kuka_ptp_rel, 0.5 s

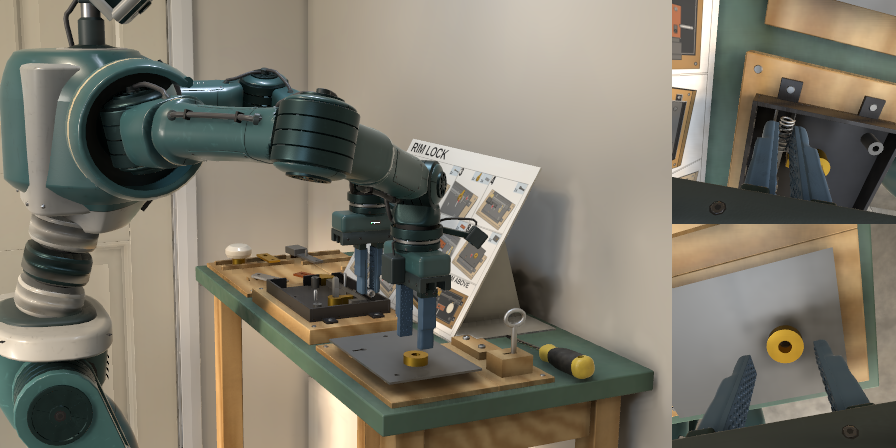R joints 102 70 -118 115 -93 72 -136, 394 -326 59, 1 1 -100, 1 -100 -1, 50. L joints 92 0 -105 79 -85 75 -12, 438 -74 61, -1 -1 -100, -100 0 1, 11. Torso joints 432. Base. Camera -223 -1514 477, 38 90 -20, 92 -39 0

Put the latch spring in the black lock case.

L: PTP_REL {A1 -0.42, A2 0.13, A3 -0.31, A4 -0.08, A5 -0.33, A6 -0.39, A7 -0.14}
L: GRIP(6.9)
